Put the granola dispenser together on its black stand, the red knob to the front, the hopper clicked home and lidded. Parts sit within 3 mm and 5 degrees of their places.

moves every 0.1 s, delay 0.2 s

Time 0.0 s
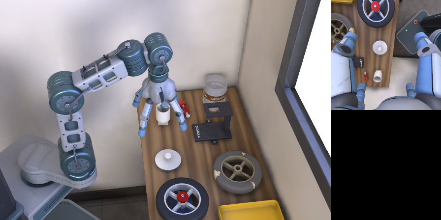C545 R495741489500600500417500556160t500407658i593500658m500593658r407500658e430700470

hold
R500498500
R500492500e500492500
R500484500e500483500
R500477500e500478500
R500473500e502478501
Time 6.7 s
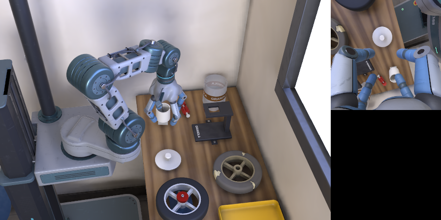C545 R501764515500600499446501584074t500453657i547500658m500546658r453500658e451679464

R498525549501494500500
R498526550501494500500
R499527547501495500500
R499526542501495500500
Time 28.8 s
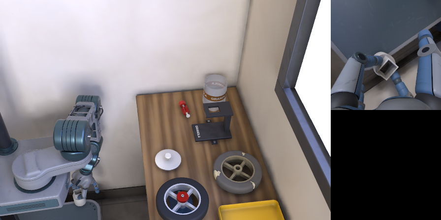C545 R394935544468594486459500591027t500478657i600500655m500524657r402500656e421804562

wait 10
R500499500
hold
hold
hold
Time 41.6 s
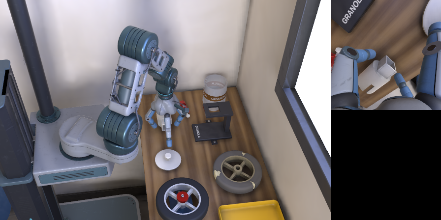C545 R500809542500600501401500487072t500454658i618500643m500545657r382500643e480684506

hold
Ri501500499r499500499
Rr499500499
hold
R500500502
R499500506
R498500511
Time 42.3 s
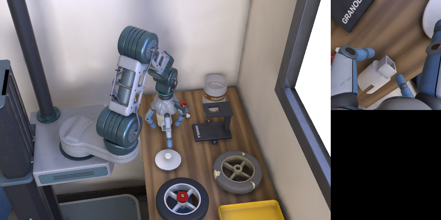C545 R500809542500600501401500487075t500453658i624500638m500547657r376500638e480684506

R498500516
R498501520
R497500522
R497500520
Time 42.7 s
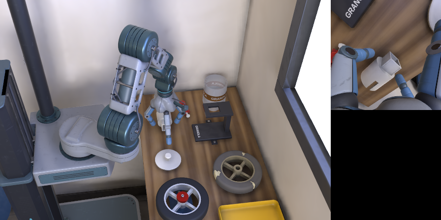C545 R500809547500600500401500487075t500453658i624500638m500547657r376500638e481685509

R497500517
R498500511
R499500505
hold
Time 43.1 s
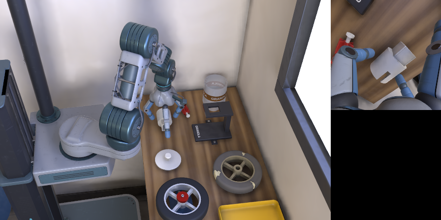C545 R499809555500600500401500487075t500453658i624500638m500547657r376500638e481686515

hold
Rt500505500m500496500
R501500499
R501499499499501500500t500505500m500496500
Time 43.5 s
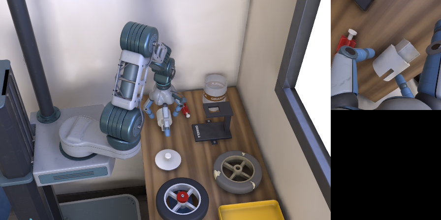C545 R498809556500600500401500487075t500453658i624500638m500547657r376500638e481687516

Rt500505500m500496500
R500500500500500500500t500505500m500496500
Rt500505500m500496500
Rt500505500m500496501
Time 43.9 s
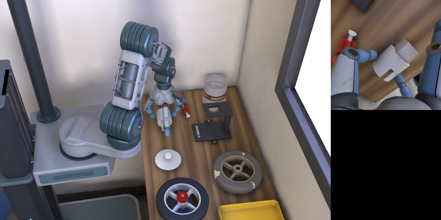C545 R499809556500600500401500488063t500460658i624500638m500542657r376500638e481687516

Rt500505500m500496501
Rt500501500m500499500
Rt500502499i498500502m500497498r502500502
Ri496500504r504500504
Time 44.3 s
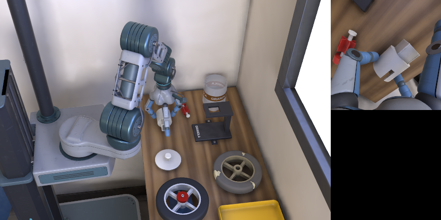C545 R499809556500600500401500487055t500465658i624500638m500539658r376500638e481687516

R500498499t500504499i495500504m500495499r505500504
R500496498501500500500i498500502r505500504
R500495496i498500501
R501494495501500500500i497500502r503500502
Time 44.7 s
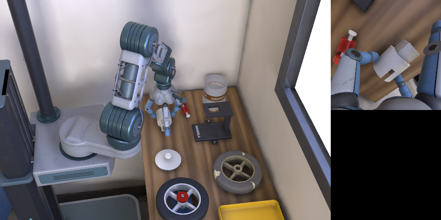C545 R499809556500600500401500487054t500465657i620500642m500539657r380500642e481686516

R501494495502500500500
R501494494
R501492493502500501500
R501491491502500501500
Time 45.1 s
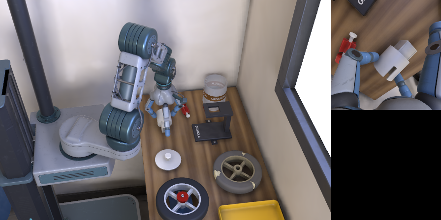C545 R499806554500600503401501487054t500465657i617500644m500539658r384500644e480685512

R501490490502500500500
R501490490502500500500
R501491489502500500500
R502492489502500501500
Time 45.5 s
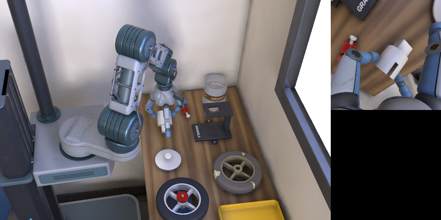C545 R499802550500600506401501487054t500465657i617500644m500539658r384500645e479683506

R501493488502500501500
R501494488
R502495487502500500500
R502496487502500500500
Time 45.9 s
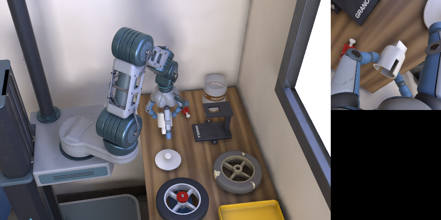C545 R500799545499600509401500487054t500465657i617500644m500539658r384500645e477681499

R502497486502500500500
R501498488
R501499488502500501500
R502500489
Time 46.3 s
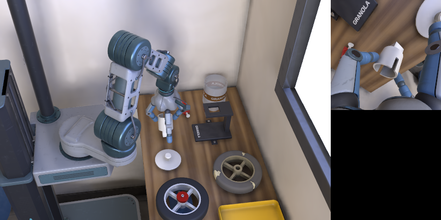C545 R501798540499599512401500487054t500465657i617500644m500539658r384500645e475679493

R502501489501500500500
R501502491501500500500
R501502493
R501501494501500500500
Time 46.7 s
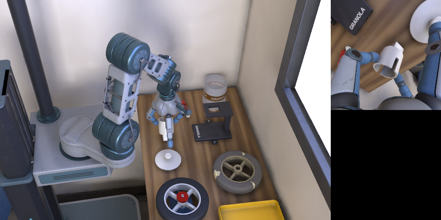C545 R501798535498599514401500487054t500465657i617500644m500539658r384500645e475679489

R500501495
R500501496
hold
R500501499
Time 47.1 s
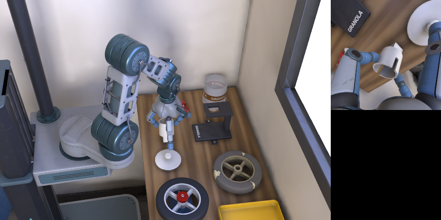C545 R502798533498599515401500487054t500465657i617500644m500539658r384500645e474679487

hold
hold
R500501498
R501501496
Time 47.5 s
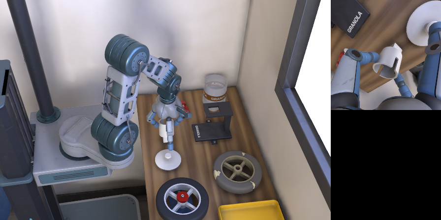C545 R502798533498599515401500487054t500465657i617500644m500539658r384500645e474679486

R501501493
R501501492
R501501492e497503492
R501501492
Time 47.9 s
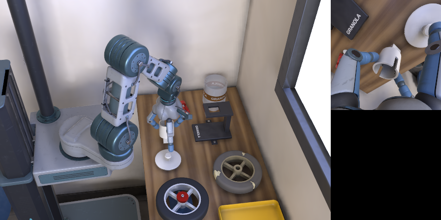C545 R502798531498599515401500487054t500465657i617500644m500539658r384500645e474679485

R500501492
R501501495
R501500496
hold
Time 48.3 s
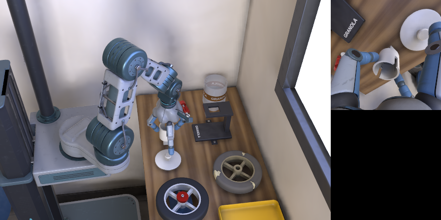C545 R502799527498599515401500487054t500465657i617500644m500539658r384500645e473679483

R500500499501500500500
hold
hold
hold
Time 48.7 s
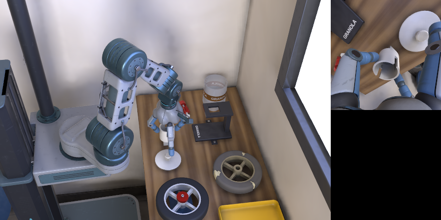C545 R502799527498599516401500487054t500465657i617500644m500539658r384500645e473679482

Rt500501500m500497499
Rt500499500m500501500
Rt500498500m500502500
Rt500496500m500504500
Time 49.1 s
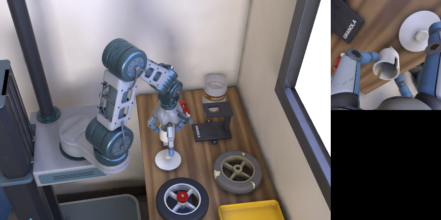C545 R502799527498599516401500487055t500465658i617500644m500539658r384500645e473679482

Rt500488500i502500498m500510500r498500498
Ri505500496m500507500r495500496
Ri506500496r495500496
Rr494500496
